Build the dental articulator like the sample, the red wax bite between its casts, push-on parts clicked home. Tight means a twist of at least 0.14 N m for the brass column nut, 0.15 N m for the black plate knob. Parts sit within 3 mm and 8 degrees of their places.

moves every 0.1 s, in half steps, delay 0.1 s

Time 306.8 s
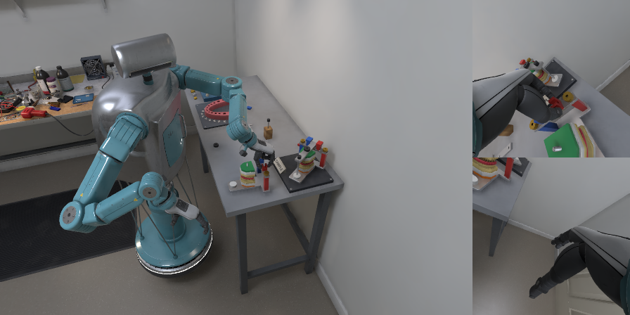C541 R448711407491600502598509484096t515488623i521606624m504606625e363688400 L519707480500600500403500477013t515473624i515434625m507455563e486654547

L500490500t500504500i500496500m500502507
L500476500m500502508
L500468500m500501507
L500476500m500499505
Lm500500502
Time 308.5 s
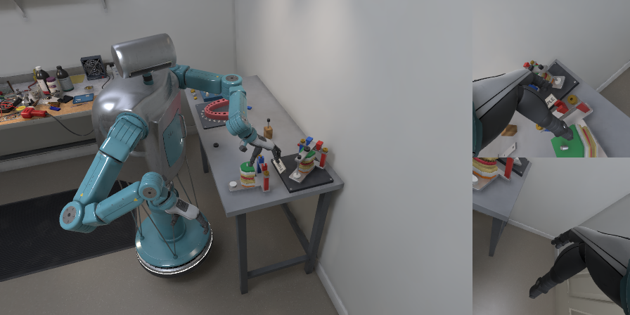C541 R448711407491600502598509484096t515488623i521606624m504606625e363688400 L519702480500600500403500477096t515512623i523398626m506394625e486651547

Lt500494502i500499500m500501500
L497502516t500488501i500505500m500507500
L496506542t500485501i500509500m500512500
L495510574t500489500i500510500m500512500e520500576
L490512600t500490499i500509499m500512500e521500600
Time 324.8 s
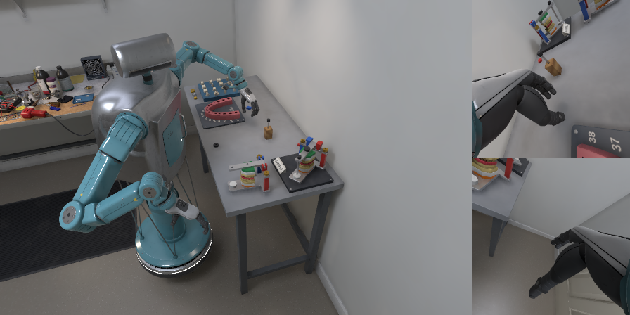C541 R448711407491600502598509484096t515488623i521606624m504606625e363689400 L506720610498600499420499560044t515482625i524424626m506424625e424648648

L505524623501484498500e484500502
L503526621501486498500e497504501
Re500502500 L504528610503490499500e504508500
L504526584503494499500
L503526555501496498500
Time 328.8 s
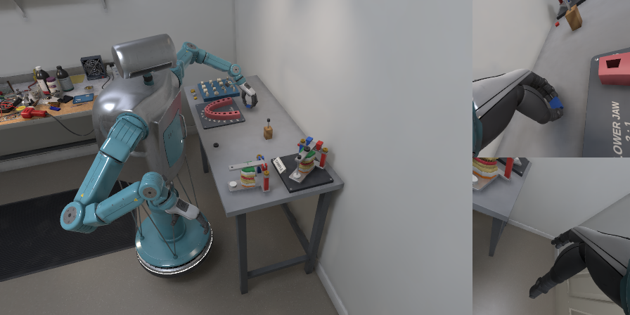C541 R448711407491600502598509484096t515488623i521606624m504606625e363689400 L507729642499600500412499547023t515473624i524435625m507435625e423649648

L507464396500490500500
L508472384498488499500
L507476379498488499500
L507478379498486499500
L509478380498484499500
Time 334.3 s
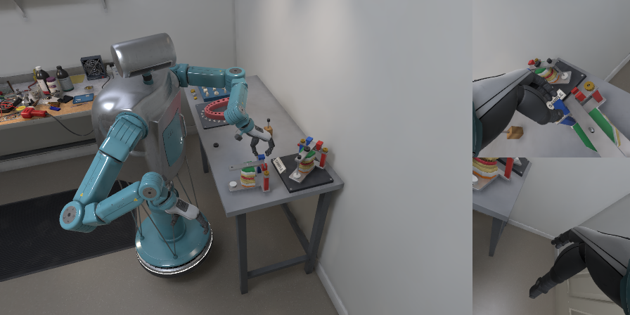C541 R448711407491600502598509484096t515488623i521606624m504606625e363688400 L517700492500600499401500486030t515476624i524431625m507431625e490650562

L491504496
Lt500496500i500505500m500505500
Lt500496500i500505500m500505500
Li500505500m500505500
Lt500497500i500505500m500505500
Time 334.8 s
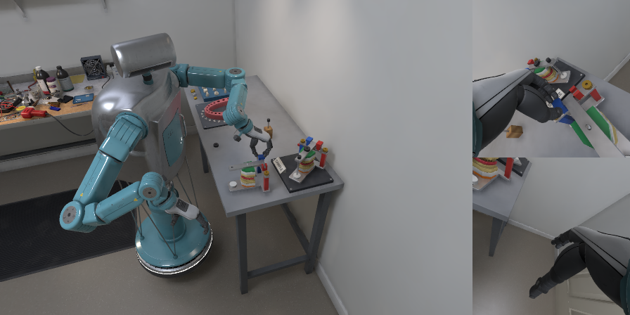C541 R448711407491600502598509484096t515488623i521606624m504606625e363688400 L516701492500600500401500486017t516470624i524439625m507438625e490650562

Lt499497500i500505500m500505500
Lt499496500i500505500m500505500
L500502500t500496500i500505500m500506500
Lt500496500i500505500m500506500
L500504500t500496500i500505500m500505500
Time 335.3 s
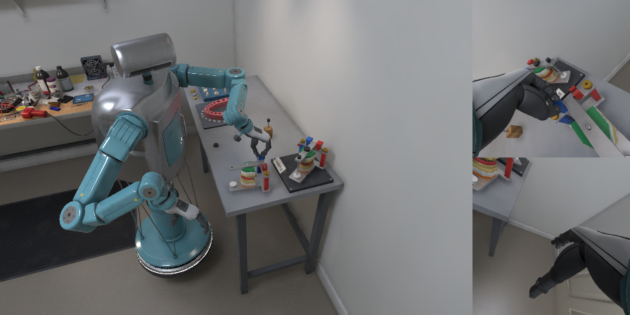C541 R448711407491600502598509484096t515488623i521606624m504606625e363688400 L516701491500600499401500486004t515465624i524446626m507447626e490650562

L500506500t500496500
L497512501t500496500e501498498
L497516501t500496500
L497522501t500495500
L497526501t501493498i499504499m499503499
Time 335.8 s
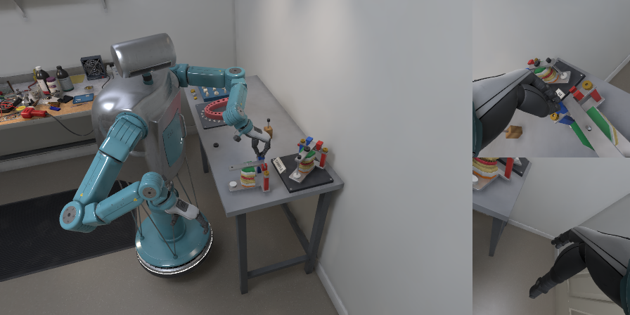C541 R448711407491600502598509484096t515488623i521606624m504606625e363688400 L516701491501600499401501486000t515461625i524449626m507450625e490649562

L497530501t502478491i497510496m499509495
L497532501t504468483i495516492m498514491
L497532501503500503500t505465480i494518491m498516490
hold
Li494515492m498514491
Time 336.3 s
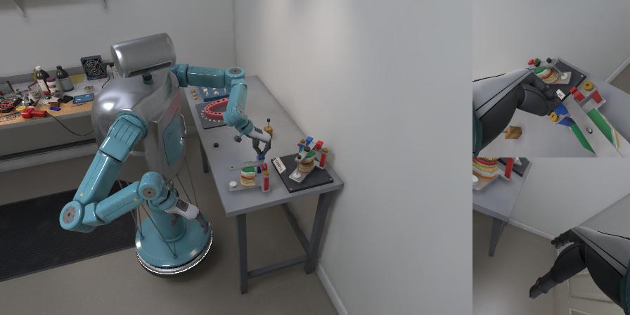C541 R448711407491600502598509484096t515488623i521606624m504606625e363688400 L517702492502600499401502485000t515454622i524453624m506453623e490650562

hold
L492528499t506465478i494516490m498516489
L492508499t506463476i493518490m498517488
L492488499t507463475i493519489m498518488
L494466500
L497450501t505470481i494517491m498515490
L499466502t505471482
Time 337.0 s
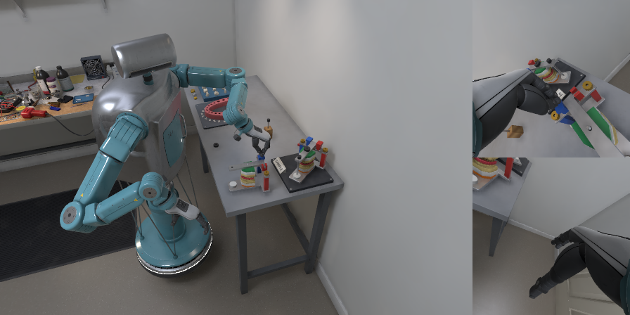C541 R448711406491600502598509484096t515488623i521606624m504606625e363689400 L515697491500600500401500486000t515452622i524452625m506453624e490647562

Lt504473484i495515492m499513491
Lt502479488i496511495m498510494
Lt501484491i497509496m498507496
Lt501487492i498509497m498506497 B500500499
Lt499494496i498504499m498502499 B500500491
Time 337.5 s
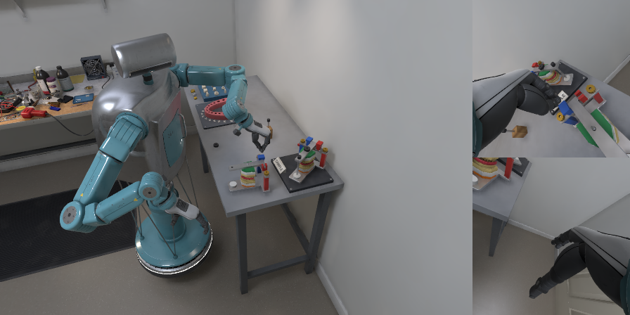C541 R448711407491600502598509484096t515488623i521606624m504606625e363689400 L515694492500600500401500486000t515451621i525451625m503454623e490646562

Lt499505501i500500501m502497502 B501500474
Lt499508502i500498501m502495503 B501500457
L499500497 B501499446
Lt498505501m500496502 B501499443
B502499448
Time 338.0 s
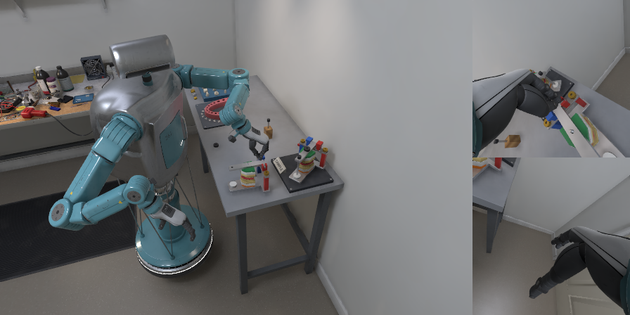C541 R433711399492600503595509470096t515488623i521606624m504606625e345689405 L511694474500600500400500500000t516454621i525449626m505453624e496646544

Lt498505501 B501500462
B501500481
Li500501500
hold
hold
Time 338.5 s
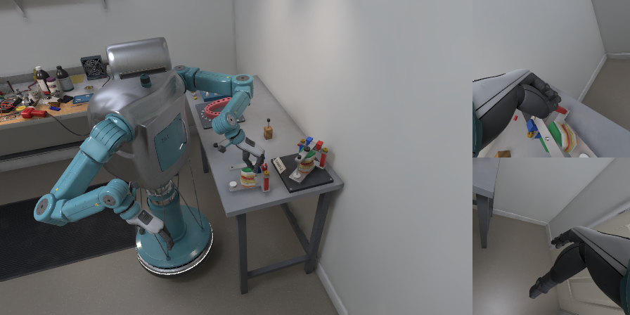C541 R422711395492600504592509461096t515488623i521606624m504606625e337689408 L507694462500600500400500509000t515456621i526448626m505451625e498646536

hold
L511502515500502500500t499494498i499504499m499503499
L526504537500504500500t499498499i499499500m499500499
L543506562500508500500t499512502i501487502m500487501
L558508579500512500500t499526503i501476502m500476502
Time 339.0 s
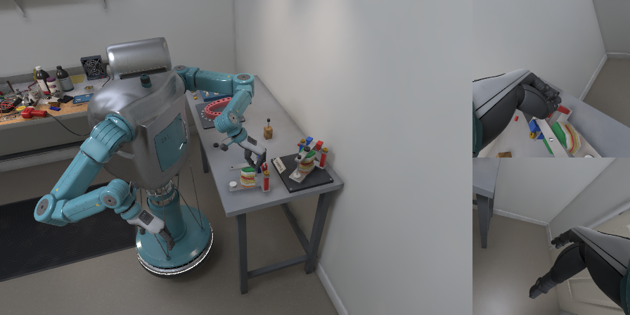C541 R422711395492600504592509462096t515488623i521606624m504606625e338689408 L511695467500600500401500511000t514457621i525450626m503450625e501647545

L567510589500514500500t500526502i501478501m501477501e520500613
L571510595500518500500i500484499m502484500e511498618
L572508597500520500500t501507500i498492498m502493499e502502620
L571510599500520500500e492506616
L570510597500522500500i499499499e484504610
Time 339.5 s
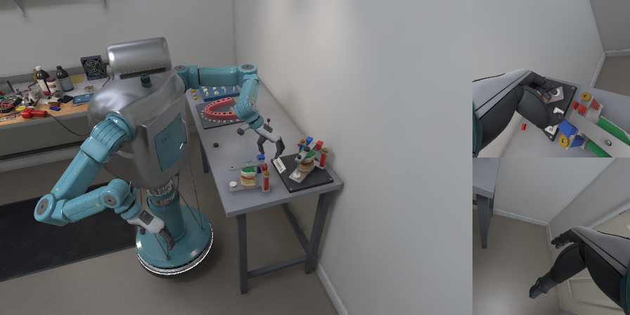C541 R422711395492600504592509462096t515488623i521606624m504606625e337689408 L528697491500600500404500527045t514484623i525424626m505423626e503648575

L570512597502524501500e477504601
L572510597500524500500e473504591
L570510597500524500500t501499501m501501499e470504581
L570510597500524500500e469504569
L573510596500524500500e473504554
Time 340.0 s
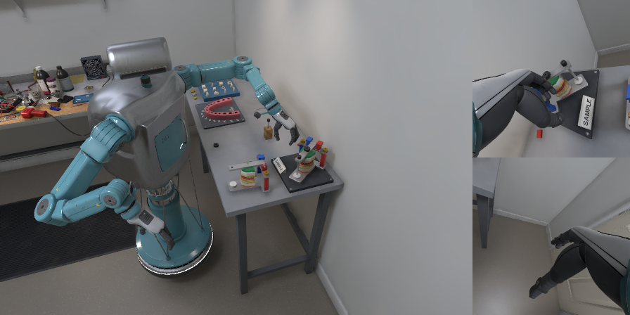C541 R422711395492600504592509462096t515488623i521606624m504606625e338688408 L547700517500600500412500547045t514484624i524423625m506424625e496649598

L572510597500524500500e478504541
L570512597501524498500e483506530
L570508597501524498500
L567514593501524498500
L550544567500522500500
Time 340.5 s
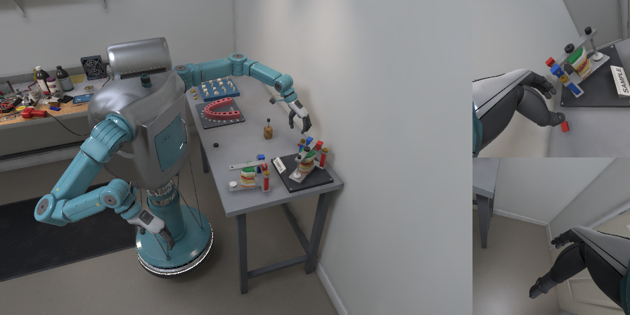C541 R422710395492600503592509462096t515488623i521606624m504606625e338688408 L566702543500600499424500565044t515483624i524423625m507424625e492651605

L529578538502520501500
L513598516503516499500
L502600505501514498500
L498584499501510498500
L501560498501506498500
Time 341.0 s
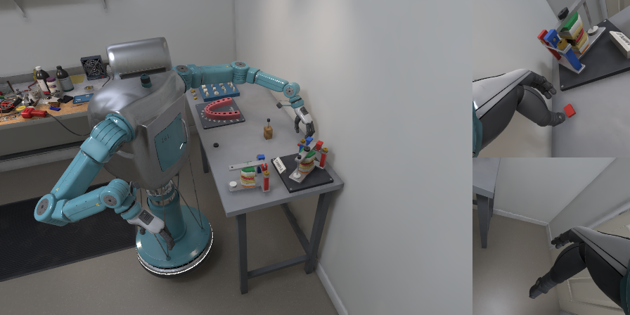C541 R422711395492600504592509462096t515488623i521606624m504606625e337688408 L571724551500600500435500576044t515483624i524423625m507424625e494662599

L500530500
hold
L500500500
hold
hold
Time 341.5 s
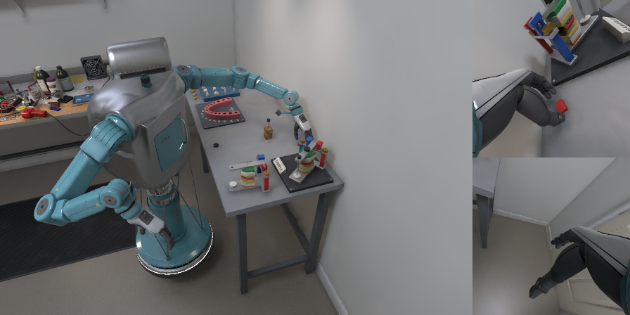C541 R422711395492600503592509462096t515488623i521606624m504606625e337688408 L571729551500600500436500577044t515483624i524423625m507424625e494664598

L500514500t500497500i500503500m500502500
L500526500t500495500i500505500m500505500
L501530498e505508489
L501522498t500495500i500505500m500505500
L500512500t500496500i500505500m500505500
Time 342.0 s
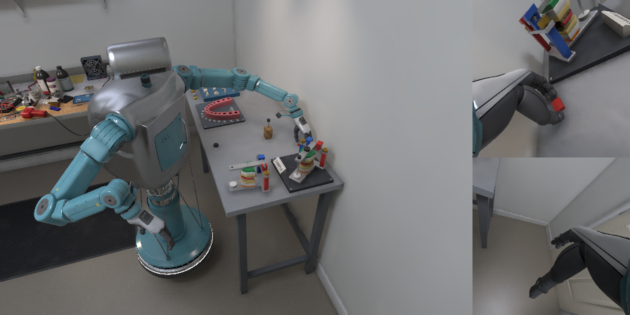C541 R422711395492600504592509462096t515488623i521606624m504606625e338689408 L571734550500600500436500577036t515479624i524428625m507428625e494666596

Lt500496500i500505500m500505500
Lt500495500i500505500m500505500
Lt500495500i500505500m500505500
Lt500494500i500505500m500505500
Lt500497499i499501500m499500500
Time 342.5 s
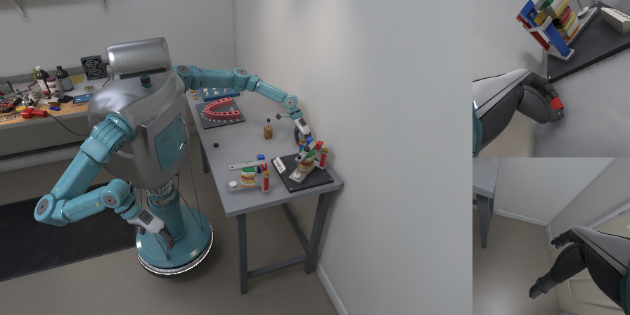C541 R422711395492600504592509462096t515488623i521606624m504606625e338689408 L571735551500600500436500577026t515476625i524435626m507435625e494666596

Lt500491498i499502499m500502499
Lt501485496i499505498m500504498
L500500500t501482495i499507498m500507497
L500482500
L500454500500496500500i499508498m499508497
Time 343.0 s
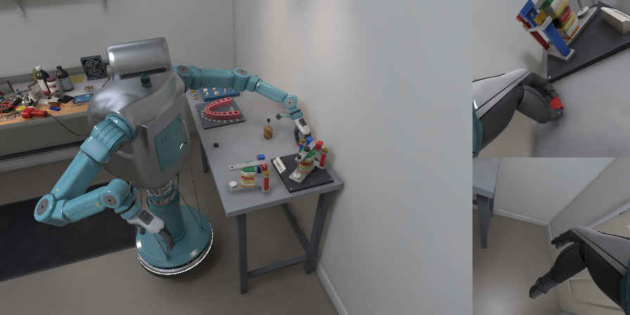C541 R422711395492600504592509462096t515488623i521606624m504606625e338689408 L571735550500600500436500577023t515474624i524435625m507436625e494665596

L500420500500488500500
L499394497500480500500
L490384487499474502500
L477388471499468502500
L457410443500464500500e496450514
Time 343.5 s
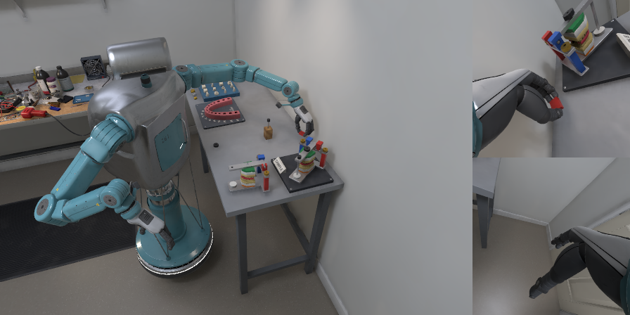C541 R422711395492600504592509462096t515488623i521606624m504606625e338689408 L570710549500600500424500566023t515473624i524436625m506436625e492653604

L441438419500460500500
L430464403499458502500
L428484398499456502500
L426494397500456500500
L424498397498456499500e535494422
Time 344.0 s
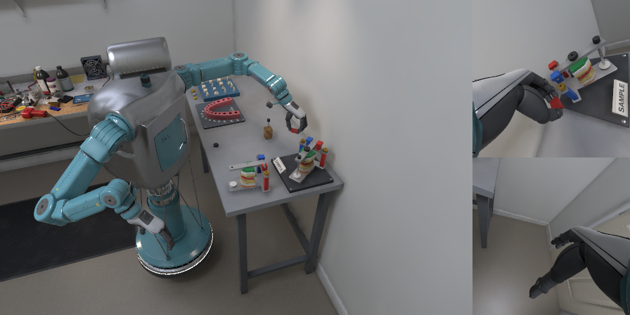C541 R422711395492600503592509462096t515488623i521606624m504606625e337688408 L553698526500600501406500534023t515473624i524436625m506436625e496647597

L424500397497458501500e535492406
L426500397499458502500e532496388
L426500397500460500500e525500378
L424500397500464500500e515502372
L426502402499468502500e503504373
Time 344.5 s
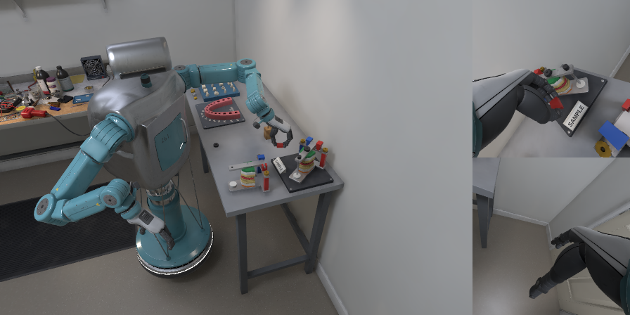C541 R422711395492600503592509462096t515488623i521606624m504606625e338688408 L534698499501600500400501497023t515473624i524436625m506436625e504647568

L432504409499474502500e493506382
L447510430500482500500
L464514452500488500500
L483512478
hold
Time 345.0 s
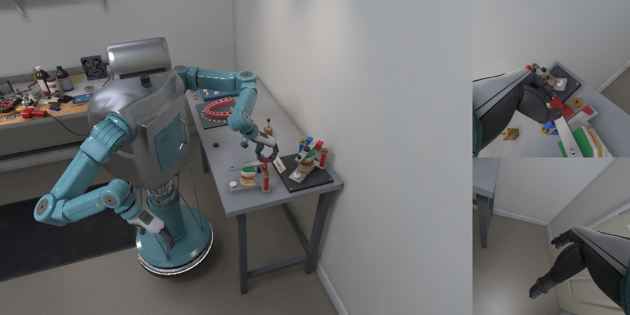C541 R422711395492600503592509462096t515488623i521606624m504606625e337688408 L520700480500600500402500479023t515473624i524436625m506436625e502649547

hold
L500500500
hold
L500504500
L501508503
L501512503
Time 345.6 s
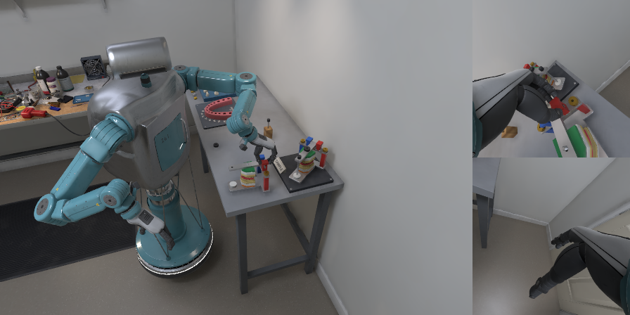C541 R422711395492600504592509462096t515488623i521606624m504606625e337688408 L519701480500600500402500479023t515473624i524436625m506436625e502649547

L499514502
L500514500
L500512500
L500508500
hold
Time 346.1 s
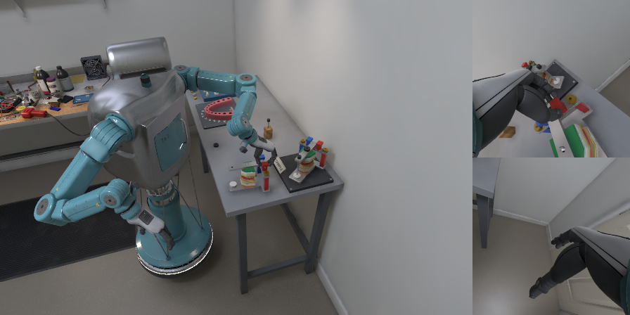C541 R422711395492600503592509462096t515488623i521606624m504606625e337688408 L519704480500600500402500479023t515474624i524436625m506436625e502651547

hold
L500502500t501492499i499504499m500504499
L500500500t500499500i500500501m500500501
Lt500501500i500499500m500499500
Lt500501500i500498500m500498500
Lt500502499i500498499m500498499
L500500500i500498500m500498500
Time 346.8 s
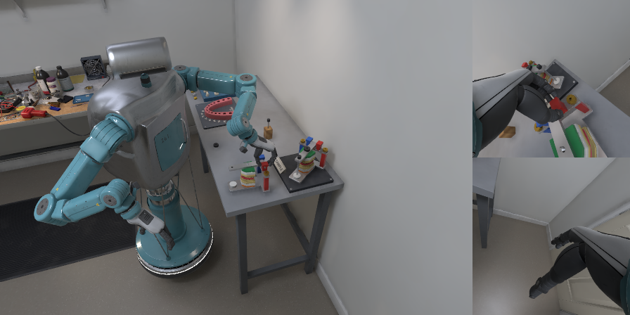C541 R422711395492600504592509462096t515488623i521606624m504606625e337688408 L519704480500600500402500479028t515476624i524434626m506434625e502651547

L500494500t500501500
L500488500t501500500i500498500m500498500
L500482500t501499501i500498500m500498500
L500480500
L500486500t500499500
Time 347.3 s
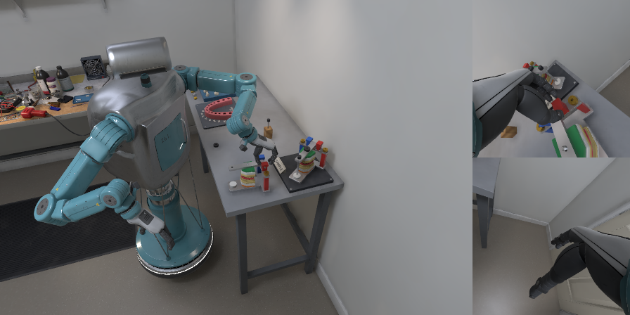C541 R422711395492600504592509462096t515488623i521606624m504606625e337688408 L519701480500600500402500479031t515476625i524431625m506431625e502650547

hold
hold
hold
L494500500t500498500i500503500m500503500
L490502498t500495500i500506500m500505500
Lm500505500
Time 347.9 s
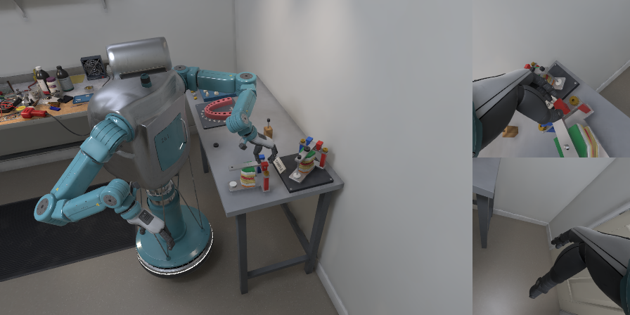C541 R422711395492600504592509462096t515488623i521606624m504606625e337688408 L518700480500600500402500479026t515474624i524433626m506433625e502649547

L496502498t500496500i500506500m500505500
Lt500496500i500506500m500505500
Li500506500m500505500
Lt500496500i500506500m500505500
L500502500t500496500i500506500m500505500
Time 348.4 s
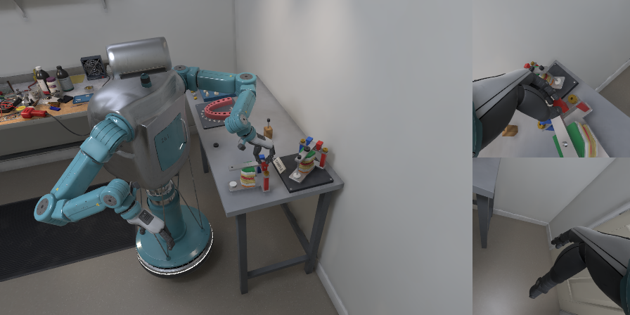C541 R422711395492600504592509462096t515488623i521606624m504606625e337688408 L518700480500600500402500479011t515468624i524442626m506441625e502650547

L500504500t500496500i500506500m500505500
L500506500t500496500i500506499m500505500
L500508500t500496500m500505500
L500514500t500496500m500504500
L500518500t499496500
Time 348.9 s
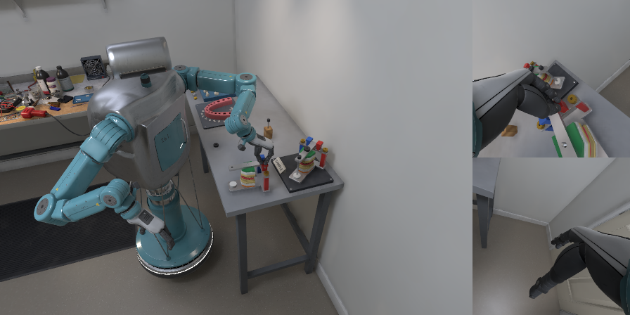C541 R422711395492600503592509462096t515488623i521606624m504606625e337688408 L518701479500600499402500479000t516462624i524450625m506449625e502650547

L497522501t499495500e501504498
L497526501t500498499
L497528501t501489496i498504499m500505498
L499530502t500493497i499503499m500503498
Lt501492497
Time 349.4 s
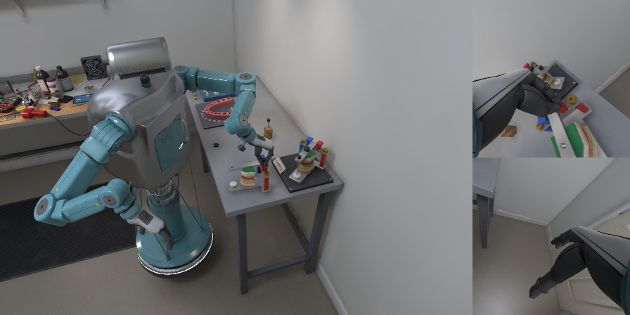C541 R422711395492600504592509462096t515488623i521606624m504606625e338689408 L518701479501600499402501479000t515461624i524450625m506452624e502650547

Lt501491497i499503499m500502499
Lt501490497i499504499
L497526501i499503499
L497508503t501498499i500496500m500496500
L495488507504508502500t500511500i502485501m501484501
L481472525504534502500t500521501i502478501m500477501
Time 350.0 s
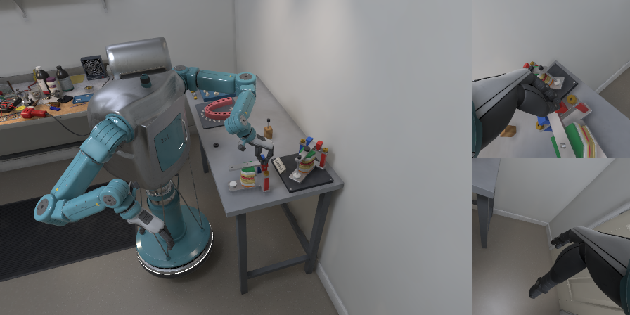C541 R422711395492600504592509462096t515488623i521606624m504606625e338689408 L518701479500600499402500479000t515459623i524449625m507449624e502649548

L465464546500560500500t500520501i501479500m499479501
L458482558500576500500i499487499m499488500e509480617
L458500558500582500500t500505500e500490624
L460508553501584503500i499498500e490500622
L461508551501582503500e481504618
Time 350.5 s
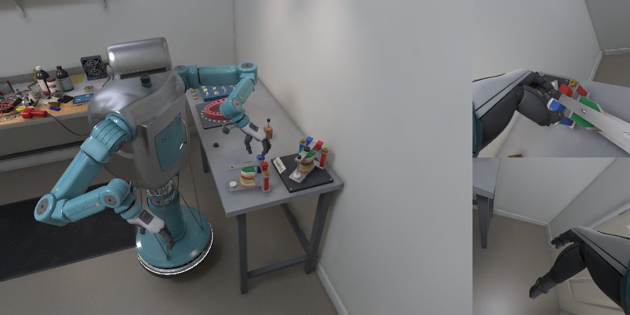C541 R422711395492600504592509462096t515488623i521606624m504606625e338689408 L509697492501600500408501538040t515480624i524426625m506425625e503646576

L463508547499582502500e473504610
L465508546500584500500e467502599
L468508545500584500500
L469506543499584502500
L469506543501582503500
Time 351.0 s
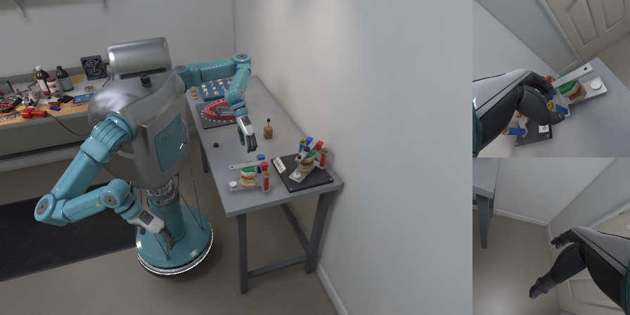C541 R422711395492600504592509462096t515488623i521606624m504606625e337689408 L499699504501600500460500591041t515481624i524425625m506425625e494646601

L470506541499582502500
L470506540499584502500
L470508540500584500500
L470508541502584501500
L469506543502584501500
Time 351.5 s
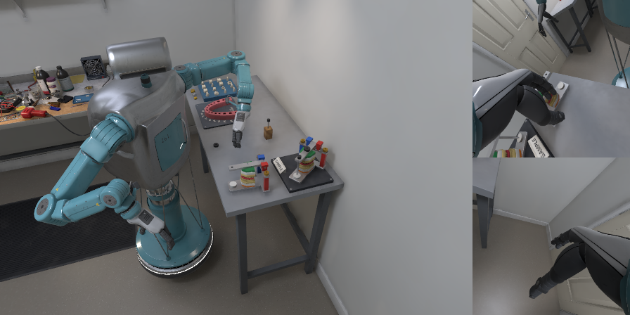C541 R422711395492600504592509462096t515488623i521606624m504606625e337689408 L491700515501600500533500594041t515481624i524425625m506425625e490649607

L469506543502584501500e509504489
L466508544502584501500e512502481
L465508546502586501500e514504478
L465508548502586501500e515504476
L462508549502584501500e514504478
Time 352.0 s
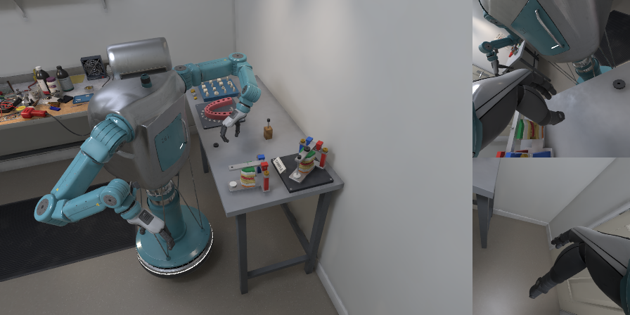C541 R422710395492600503592509462096t515488623i521606624m504606625e338689408 L482702527500600499589500545041t515481624i524425625m506425625e493650604

L460510555503584499500e510504480
L454512563503584499500e506506485
L449516570502580501500e501506498
L446536573502556501500
L446558573502530501500
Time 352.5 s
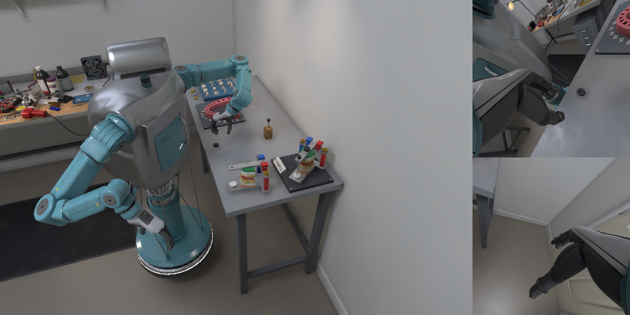C541 R422711395492600504592509462096t515488623i521606624m504606625e338689408 L469706543500600500596500473041t515481624i524425625m506425625e493652603

L456582558
L471594538500502500500
L486582518
L495558507
L499532502
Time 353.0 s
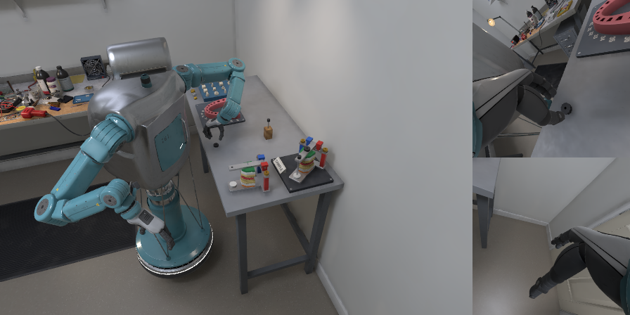C541 R422711395492600504592509462096t515488623i521606624m504606625e338689408 L461726554500600500594500466041t515481624i524425625m506425625e488661609

hold
hold
hold
hold
L503514499t500497500i500503500m500502500
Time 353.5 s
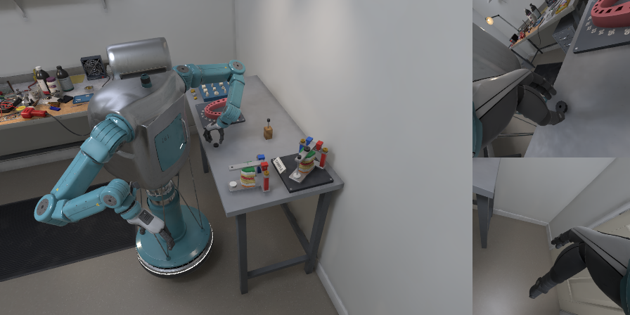C541 R422711395492600504592509462096t515488623i521606624m504606625e338689408 L461729554500600500594500466041t515481624i524425625m506425625e488661609

L503526499t500494500i500505500m500505500
L501530498i500505500
L500524500t500495500i500505500m500505500e503504493
L500514500t500496500i500505500m500505500
Lt500496500i500505500m500505500
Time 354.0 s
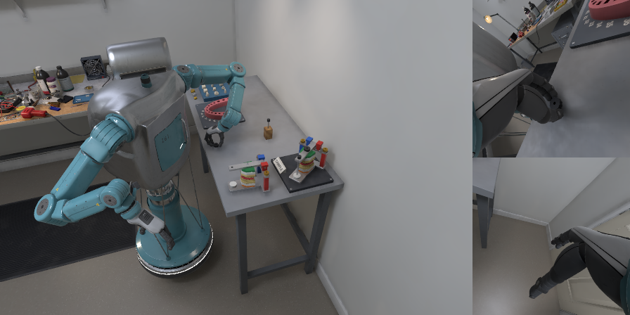C541 R422711395492600503592509462096t515488623i521606624m504606625e337688408 L461735554500600500594500466027t516474624i524432625m506432625e488663607

Lt500496500i500505500m500505500
Lt499495500i500505500m500505500
Lt499499500i500501500m500501500
Lt500494498i499502499m500502499
L500498500t501489497i499504499m500504498
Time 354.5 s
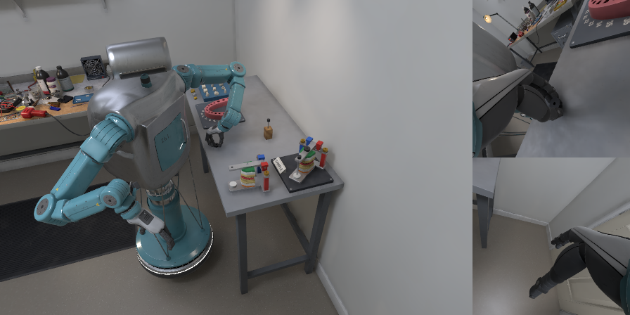C541 R422711395492600504592509462096t515488623i521606624m504606625e337688408 L461735554500600500594500466022t515473625i524436626m506435626e488663607

L500482500500498500500t501485496i499506498m500506497
L503462493500494500500t501487496
L518450468500482500500t501487497i499507498m500507498
L533446442500468500500
L545450419500456500500
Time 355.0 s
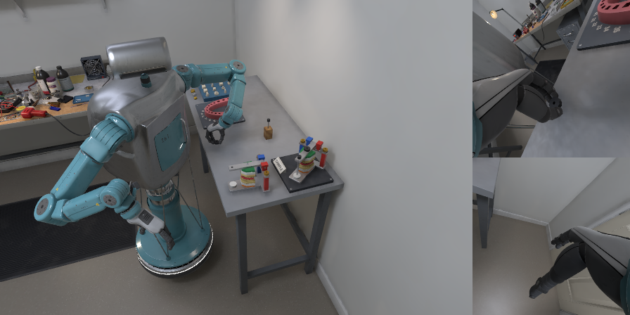C541 R422711395492600503592509462096t515488623i521606624m504606625e337688408 L465725547500600500598500478020t516471624i524437625m507436625e490660606

L550456408500446500500
L554460403499438502500e524486463
L554460403499434502500e521484465
L554460403500430500500e518486468
L552462402498428499500e515486469
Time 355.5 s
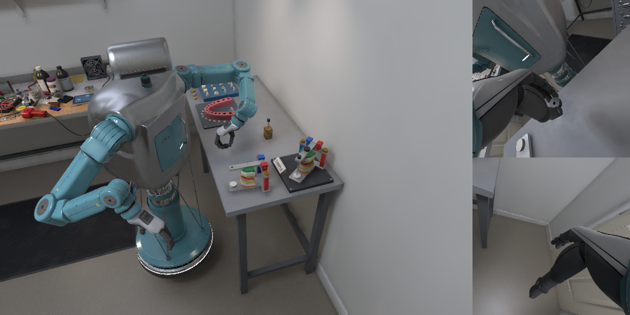C541 R422711395492600503592509462096t515488623i521606624m504606625e338688408 L479714522499600501594500534020t516471625i524437625m507436625e496656596

L554462403499428497500
L556462404499430497500
L554462403498434499500
L553462405498438499500
L550464408498446499500e517472444
